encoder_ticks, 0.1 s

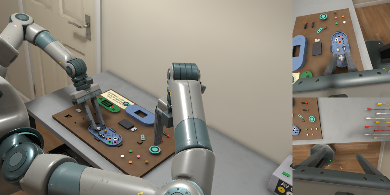R joints 123 66 -91 119 -63 108 -123, 443 -366 278, 0 0 -100, 0 -100 0, 128. L joints 105 56 -117 132 -91 42 -5, 474 139 45, 10 -52 -85, -98 -19 0, 33. Torso joints 593. Base. Camera -91 -901 945, 52 66 -54, 81 -58 6
3445,2793,1011,3399,1326,3277,652,128,3240,2683,719,3554,1015,2522,1986,33,593,0,0,2048

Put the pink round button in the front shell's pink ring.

3445,2794,1011,3398,1326,3277,652,128,3254,2671,728,3555,1028,2537,1999,33,593,0,0,2048
